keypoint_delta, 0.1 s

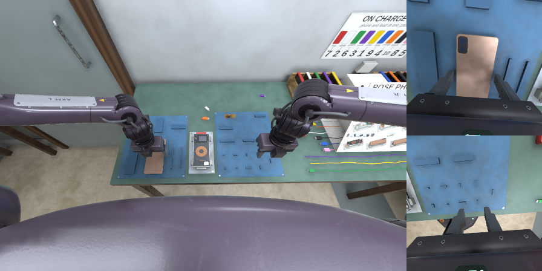R 232 550 232, 0 100 0, 100 0 2, 40. L -208 634 269, 0 100 0, 100 0 1, 84. Base. Head 0 60. Camera 659, 0 87 49, 100 0 0

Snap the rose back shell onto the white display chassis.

R500500500 L500505500 B500500500
